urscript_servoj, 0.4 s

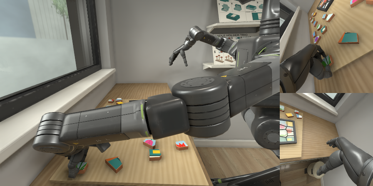R joints 128 80 -101 131 -104 88 -116, 394 -335 256, -1 0 -100, 97 -26 -1, 96, tips 15 -12 123, 21 106 124, 4 106 125, -13 107 122, -28 104 102. L joints 80 51 -87 37 131 -69 -101, 583 467 25, 18 6 -98, -33 94 0, 18, tips 17 -23 107, 17 -69 108, 7 -43 71, -10 -40 63, -21 -39 57. Torso joints 259. Base. Camera 254 754 395, 35 -88 -31, -93 -36 -3
servoj([2.2333, 1.3989, -1.7579, 2.2802, -1.8162, 1.5329, -2.0264]) # right
rq_move(0) # right
set_thumb([0.015, -0.012, 0.123]) # right
set_index([0.021, 0.106, 0.124]) # right
set_middle([0.004, 0.106, 0.125]) # right
set_ring([-0.013, 0.107, 0.122]) # right
set_little([-0.028, 0.104, 0.102]) # right
servoj([1.3943, 0.8906, -1.5260, 0.6451, 2.2781, -1.1990, -1.7560]) # left
rq_move(207) # left
set_thumb([0.017, -0.023, 0.107]) # left
set_index([0.017, -0.069, 0.108]) # left
set_middle([0.007, -0.043, 0.071]) # left
set_ring([-0.010, -0.040, 0.063]) # left
set_little([-0.021, -0.039, 0.057]) # left
set_torso([0.259])
set_base([0.000, 0.000, 0.0000])

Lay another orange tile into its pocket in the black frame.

servoj([2.2295, 1.3996, -1.7608, 2.2809, -1.8201, 1.5293, -2.0254]) # right
servoj([1.5295, 1.0422, -1.6146, 1.0554, 2.1680, -1.0178, -1.3745]) # left
rq_move(247) # left
set_thumb([0.017, -0.028, 0.105]) # left
set_index([0.017, -0.063, 0.106]) # left
set_middle([0.007, -0.044, 0.066]) # left
set_ring([-0.010, -0.040, 0.058]) # left
set_little([-0.021, -0.040, 0.053]) # left
set_torso([0.260])
set_base([0.000, 0.000, 0.0001])
